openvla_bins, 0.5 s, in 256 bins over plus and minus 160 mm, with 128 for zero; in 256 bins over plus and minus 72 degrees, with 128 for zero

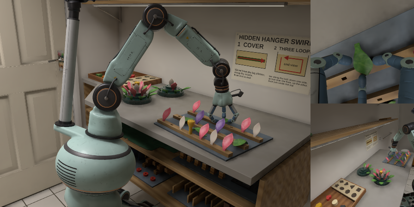R 314 81 1261, 14 92 37, -27 39 -88, 47, tips 0 -32 132, 28 16 132, -27 16 133. Base. Camera 499, 2 -95 -32

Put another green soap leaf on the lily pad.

128 128 128 128 128 128 43 128 133 127 123 125 127 132 125 127 128 128 128
